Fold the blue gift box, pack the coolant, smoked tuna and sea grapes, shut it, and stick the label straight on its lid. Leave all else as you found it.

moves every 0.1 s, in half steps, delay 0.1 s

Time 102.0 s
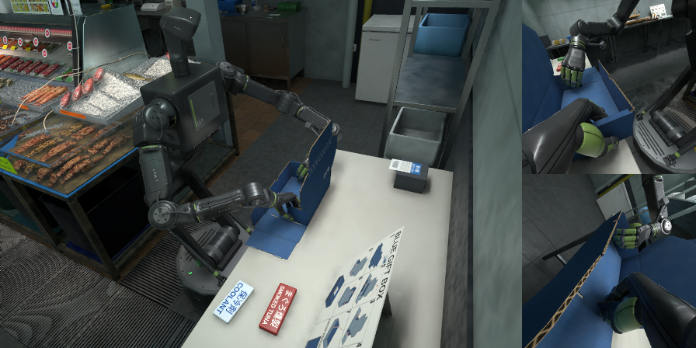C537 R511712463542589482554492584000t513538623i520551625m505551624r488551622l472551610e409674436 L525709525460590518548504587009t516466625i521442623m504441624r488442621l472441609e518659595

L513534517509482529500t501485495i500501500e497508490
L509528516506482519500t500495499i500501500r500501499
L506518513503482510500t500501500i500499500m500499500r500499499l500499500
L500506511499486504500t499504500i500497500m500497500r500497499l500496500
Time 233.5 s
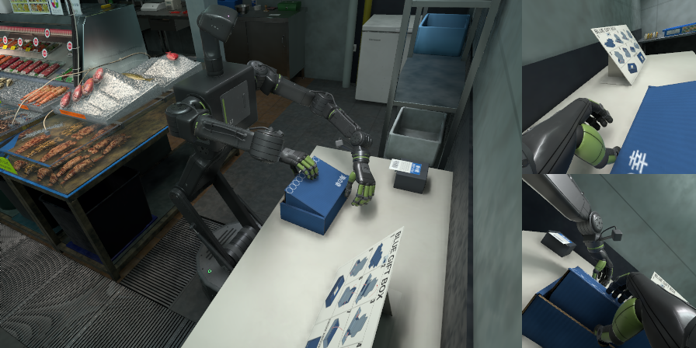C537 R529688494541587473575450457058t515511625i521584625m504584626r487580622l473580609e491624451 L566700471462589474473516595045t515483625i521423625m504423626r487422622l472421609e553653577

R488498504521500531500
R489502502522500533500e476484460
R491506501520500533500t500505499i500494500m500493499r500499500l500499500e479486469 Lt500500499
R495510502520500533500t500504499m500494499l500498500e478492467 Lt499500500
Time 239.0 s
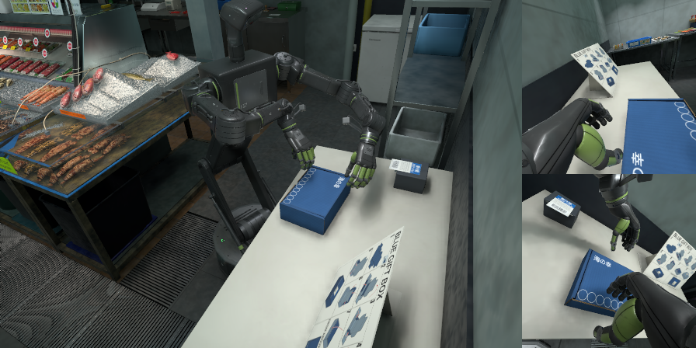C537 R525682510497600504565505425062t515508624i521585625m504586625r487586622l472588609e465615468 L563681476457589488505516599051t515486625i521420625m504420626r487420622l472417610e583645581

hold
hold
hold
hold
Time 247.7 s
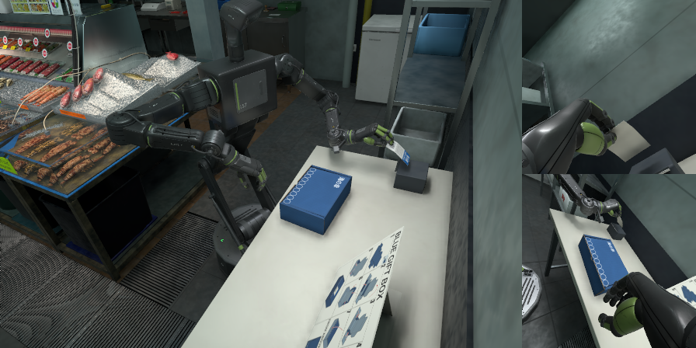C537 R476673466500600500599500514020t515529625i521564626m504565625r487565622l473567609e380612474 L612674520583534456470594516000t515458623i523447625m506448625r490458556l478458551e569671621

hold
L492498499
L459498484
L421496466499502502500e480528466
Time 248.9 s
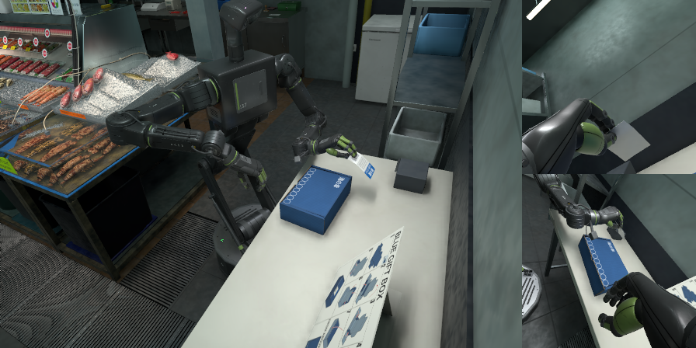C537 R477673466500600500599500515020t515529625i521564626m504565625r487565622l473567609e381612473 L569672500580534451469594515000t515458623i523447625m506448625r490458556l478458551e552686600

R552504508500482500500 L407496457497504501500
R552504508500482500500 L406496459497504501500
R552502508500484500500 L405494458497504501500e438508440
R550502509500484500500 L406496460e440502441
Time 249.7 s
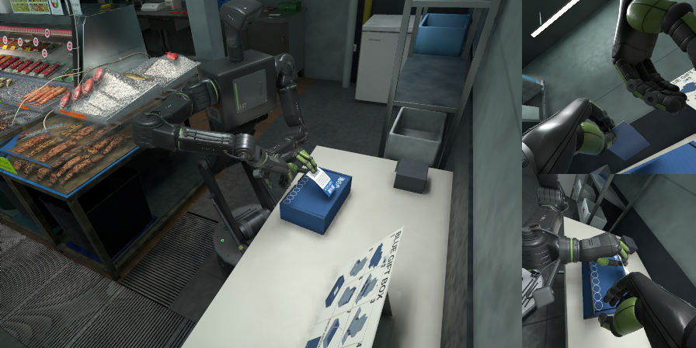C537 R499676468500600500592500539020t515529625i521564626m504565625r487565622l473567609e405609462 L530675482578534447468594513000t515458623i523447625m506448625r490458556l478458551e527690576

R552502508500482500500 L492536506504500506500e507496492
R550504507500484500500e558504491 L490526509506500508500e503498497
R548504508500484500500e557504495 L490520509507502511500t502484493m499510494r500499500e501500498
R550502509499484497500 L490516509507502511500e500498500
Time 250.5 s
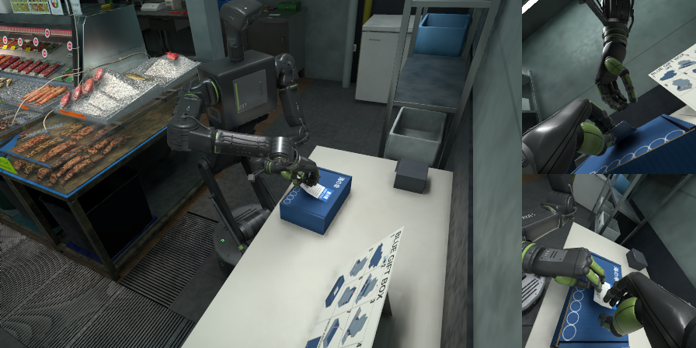C537 R522678470500600500579500561020t515529625i521564626m504565625r487565622l473567609e431612459 L525687484572548450457588521000t515458623i523447625m505448625r490457556l478458551e528689574

R550504507500482500500
R552502508500484500500
R550502509500484500500
R550502509498484499500
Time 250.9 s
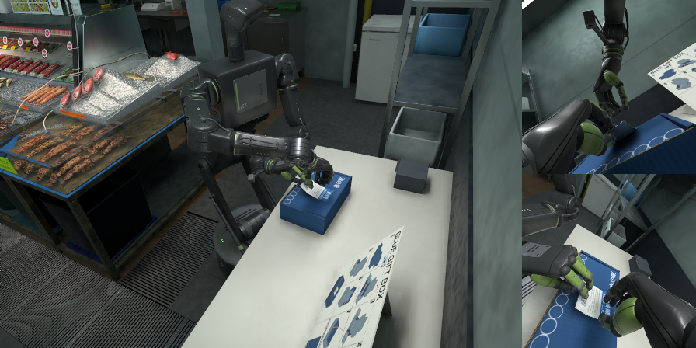C537 R533679471500600500571500571020t515529625i521564626m504565625r487565622l473567609e445616460 L525688484572548450456587521000t515458623i523447625m505448625r490457556l478458551e528689574

R552504508498484499500
R548502508500484500500
R530500506500490500500e538504520
Re516496508 Lt501485494i498511495m500509495
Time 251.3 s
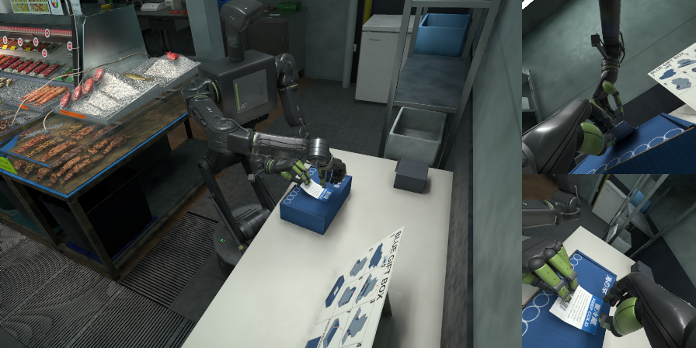C537 R544680472500600501562500579020t515529625i521564626m504565625r487565622l473567609e459620465 L525688484572548450456587521000t515458623i523447625m505448625r490457556l478458551e528689574

hold
hold
L501498504500506500500
L504498508500510500500
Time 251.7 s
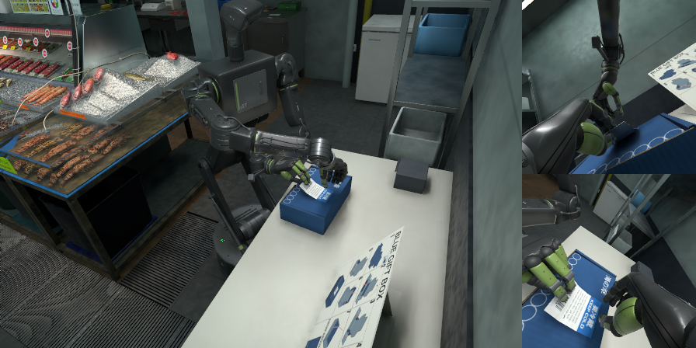C537 R544680472500600500561500579020t515529625i521564626m504565625r487565622l473567609e461619466 L525687484571548449456587521000t515458623i524448625m507448625r490457556l478458551e528689574

L504498508500508500500
hold
hold
hold
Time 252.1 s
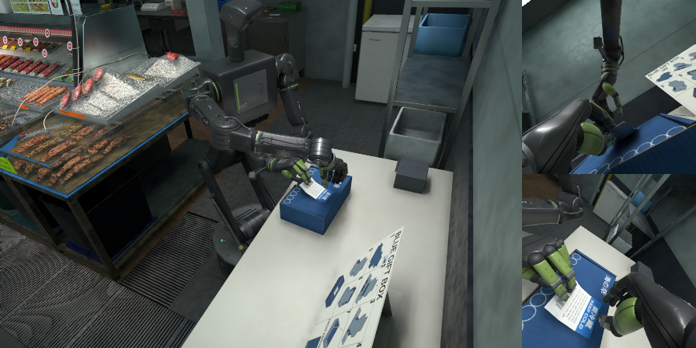C537 R544680472500600500562500579020t515529625i521564626m504565625r487565622l473567609e461619466 L526687485569548446457587523000t515458623i524448625m507448625r490457556l478458551e531689576

L499498497500494500500
L497498497500488500500e488492474
hold
hold
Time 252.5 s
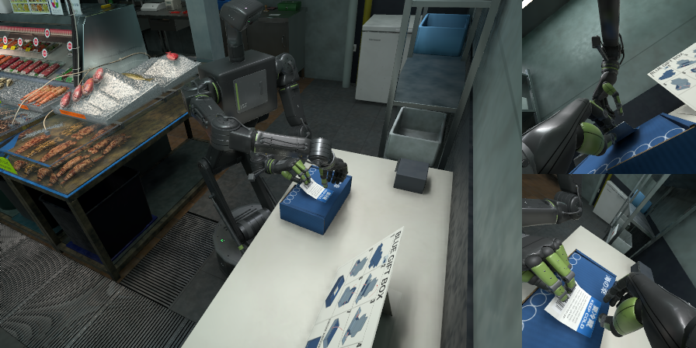C537 R544680472500600500562500579020t515529625i521564626m504565625r487565622l473567609e461619466 L525687484572548450456587521000t515458623i524448625m507448625r490457556l478458551e530688573

hold
hold
hold
R492522504
R485544505 L500498500
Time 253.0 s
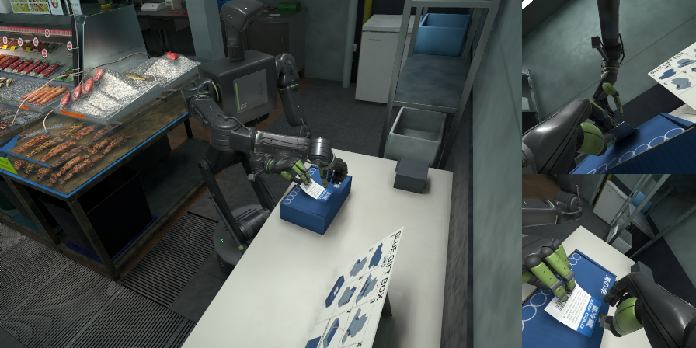C537 R544680472500600500562500579020t515529625i521564626m504565625r487565622l473567609e461619466 L525687484572548450456587521000t515458623i524448625m507448625r490457556l478458551e529688573

R485548505
R489538502
R494528504
R499520504 Lt502484494m499510495
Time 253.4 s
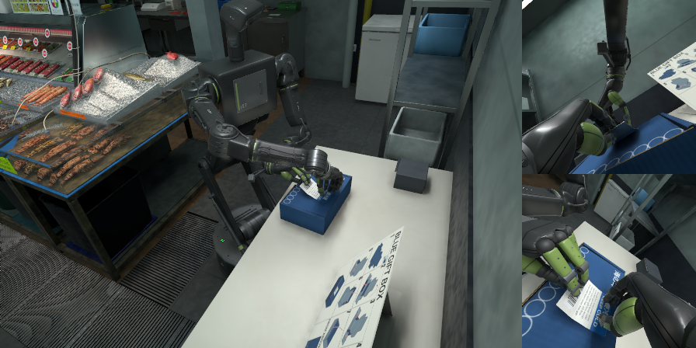C537 R541691472500600500562500579020t515529625i521564626m504565625r487565622l473567609e458625465 L525688484572548450456587521000t515458623i524448625m507448625r490457556l478458551e529688573

R501518504
R501516503 Lt502488496i497507497m499507496
Lt500496498i499502499m499503498
R497514501500500500500 Lt500501500i500498500m499499500
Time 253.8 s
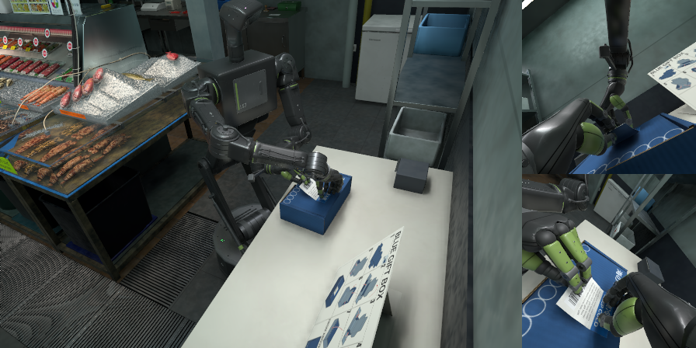C537 R541693472500600500562500579020t516529625i521563626m504564625r487565622l473567609e459627466 L525687484572548450456587521000t515459624i523449625m507448625r490457556l478458551e529688573

Rt499501500i501501500 Lt500503500i501496500m500497500
Lt500505500i501495500m500495500
Ri501501500 Lt500512500i500489500m500489499r500502503l500502504
Ri500501500 Lt500513500i500491501m500491500r500503504l500501503
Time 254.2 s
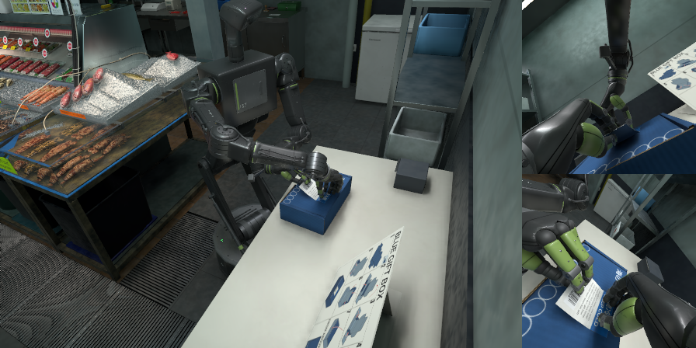C537 R541693472500600500562500579020t516529624i521564625m504564625r487565622l473567609e459627466 L525687484572548450456587521004t515462624i524444625m507444625r490457556l478458551e529688573

Rt498501500 Lt500512500r500502507l501502506
Lt500508500r500500504
Ri500501500 Lr500500503l500500503
Rm501501501 Lr500500502l500500502
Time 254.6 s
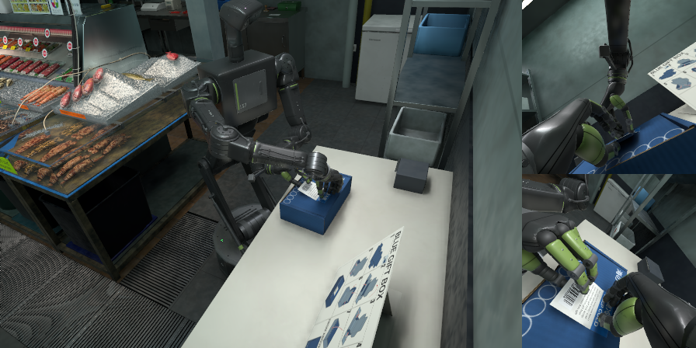C537 R541693472500600500562500579020t516529624i521564625m504564625r487565622l473567609e459627466 L525688484572548450456587521025t515476624i524436625m507436625r490459562l479461557e529688573

Lt501500500r500501503l500500502
Lt501499501r500500502
Rt497501500i500499500 Lt501497501r500500502
Lt501497501l500500501
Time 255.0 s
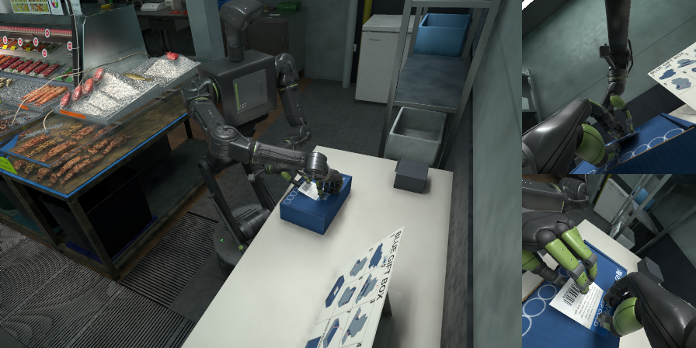C537 R541693472500600500562500579020t516529624i521565625m505564625r487565622l473567609e459627466 L525687484572548450456587521025t515477624i524436625m507436625r490460565l479461559e529688573

Lt501496500
hold
Lt501497500
Rt496501499m499502500
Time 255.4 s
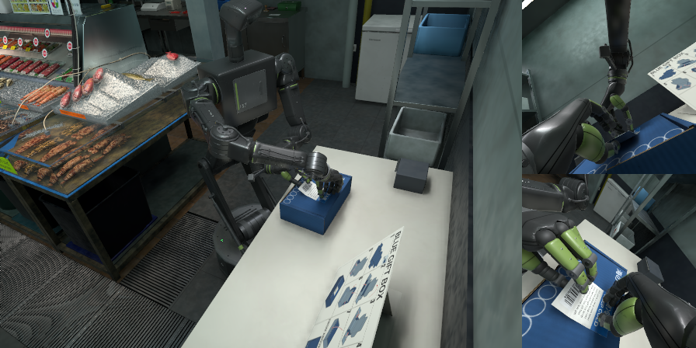C537 R541693472500600500562500579020t516529625i521564625m505564625r487565622l473567609e459627466 L525687484572548450456587521022t515473625i524436625m507436625r490460566l478461560e529688573

L499498504t500499500i500498500m499499500
L491498507
Rm500501501 L483498513t500501499
Rt499503500i500499500 L475498517
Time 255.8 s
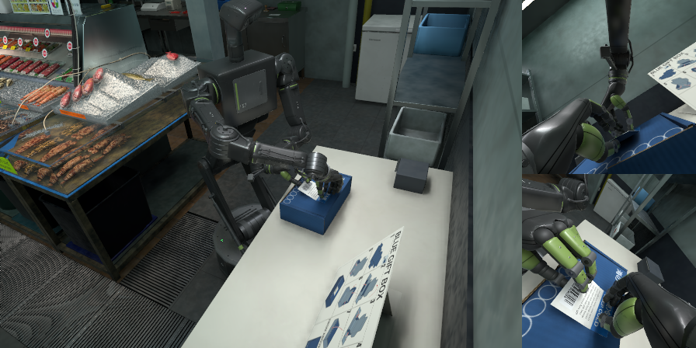C537 R541693472500600500562500579020t515529624i521564625m504565625r487565622l473567609e459627466 L525688484572548450456587521022t516472625i524435625m506435625r490460566l478461560e529688573

Rt500509498i499496499m500498500 L470496519
Rt501514496i499493498m500497499 L467494520t499500499
L470496519
Rt500503499i500498499 L477498517t500499500
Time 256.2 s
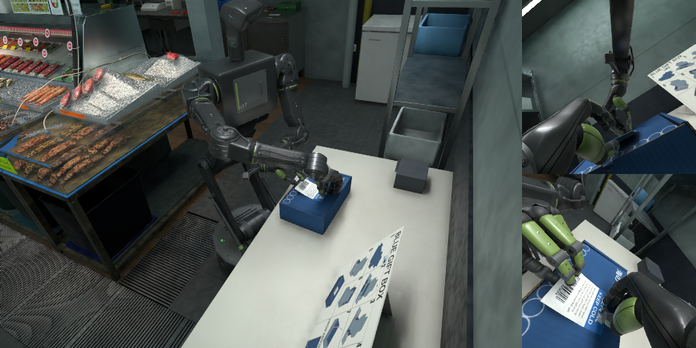C537 R541693473500600500562499579006t516540621i521559624m504561624r487565622l473567609e459627466 L519687488572548450456587521023t515472624i524434626m506435625r490460566l478461560e527689574

Rt499488504i500506502m500504502 L481500512
Ri501508502 L487500508
R496510499t499489503i501509503m500506503
Rt499489503i501509503
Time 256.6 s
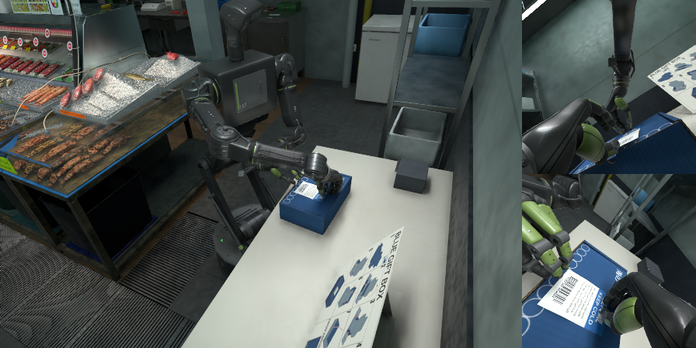C537 R541693473501600501562499579009t516537622i521561624m504562624r487565622l473567609e459627466 L515687490572548450456587521022t515471624i524434626m506435625r490460566l478461560e524690575

Rt499489502i500508502m500505502
Rt499489502i500508502m500505502
Rt499488502i500508502
Rt499489502i500508502m499505502 L503498503
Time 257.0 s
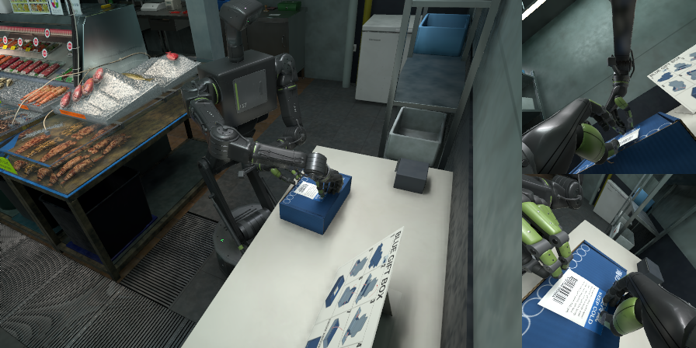C537 R541693472501600500562499579016t516533623i521563625m504564625r487565622l473567609e459627466 L516687490572548450456587521022t515471624i524434626m506435625r490460566l478461560e524690575

Rt499490502i500508502
Rt499491502m499504502
Rt499491502 L502500501
Ri500507501m500502501
hold
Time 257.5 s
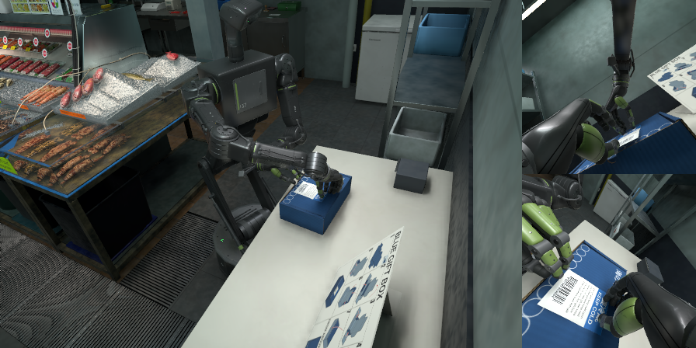C537 R541692473501600500562499579022t515528625i521565626m504566626r487565622l473567609e459627466 L516687490572548450456587521022t515471624i524434626m506435625r490460566l478461560e524690575

R496506501t499484500i500515499m500511500r500509500l500509500e498494499 L511486517
R493488502t499483500i500515499m500512500 L528466542e521512543
R483478511t500484499m501512499 L547458559502502501500t500513501i499488500m500487500e531516568
R465476528t500499499i500498499m501504499 L561464562502506501500t500525501i499476500m500475500
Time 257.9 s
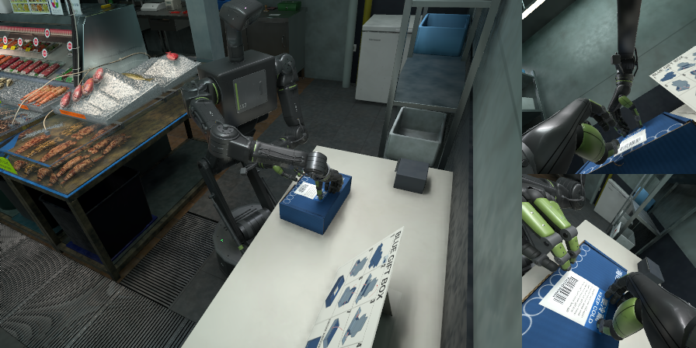C537 R541692472500600500562500579045t514516625i521578626m503574626r487571622l473574610e459625465 L519684494572549450456587521022t515471624i524434626m506435625r490460566l478461560e527691579

R455490531t501507499i500493500m500497499 L571472559503508499500t500528500i500473500m500473500
R461504527t501509500i500492500m500495500 L576478554503508499500
R473514518 L579484551504508499500t500509499
R488522509t500503500m500498500 L579486551504510499500e585468572
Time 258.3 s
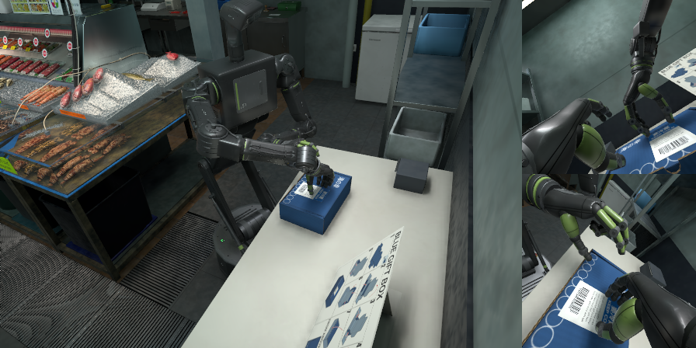C537 R533690478500600500562500579043t515517624i521575625m504575625r487574622l473576609e450623462 L534678506569550447457587526075t515498625i524407626m506408625r490460566l478461560e541691594

R499520504 L579484553504510499500e584456574
R499514502 L579482553504508499500e578448578
R497504501 L579484551504508499500e573438581
R497494501t500508499i500497500m500499500 L578486549504510499500e570428584
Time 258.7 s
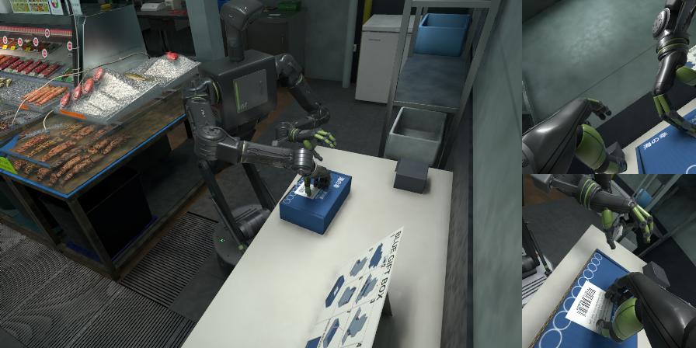C537 R532693479500600500562500579039t515519624i521573625m504573625r487574622l473576609e448624462 L551675517565552444459585532080t515501624i524406626m506406625r490460566l478461560e559682611

R492482504t501514498i500494499m500497500 L561486538503508499500e551436567
R481472510t500500501i500501500m500500501 L527490520
R467476520t500495501i500503500m500501500 L502496505500500500500
R457490527t499492501m500502500e463482491
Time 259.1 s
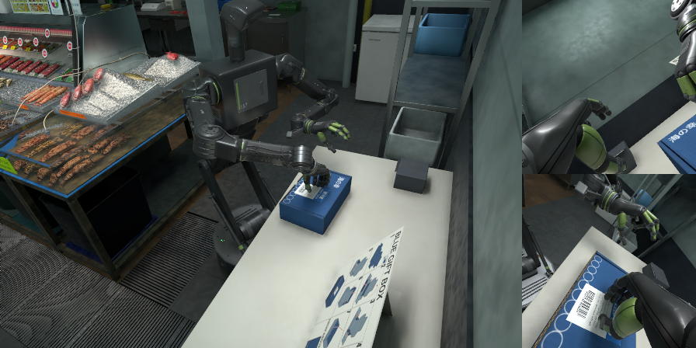C537 R531690480500600500562500579027t516528623i521569625m504571625r487574622l473576609e446622461 L564673524562553442462585536080t515501624i524406626m506406625r490460566l478461560e570670624

R462506523
R479518512
R492526506
R499522502
